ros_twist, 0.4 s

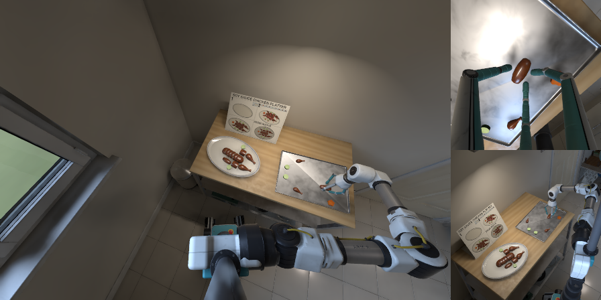R 302 -682 28, 0 0 -100, -95 31 0, 41, tips 0 -42 200, 17 9 199, -17 10 199. Base. Camera 58 -16 1039, 49 -1 -87, -4 -100 -1

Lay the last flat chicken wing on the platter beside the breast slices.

twist: {linear: {x: 0.001, y: 0.002, z: -0.013}, angular: {x: 0.00, y: 0.00, z: 0.00}}
gripper: {position: 0.042}
thumb: {thumb_x: 0.000, thumb_y: 0.000, thumb_z: 0.000}
index: {index_x: 0.000, index_y: 0.000, index_z: 0.000}
middle: {middle_x: 0.000, middle_y: 0.000, middle_z: 0.000}
cmd_vel: {linear: {x: 0.000, y: 0.000}, angular: {z: 0.000}}
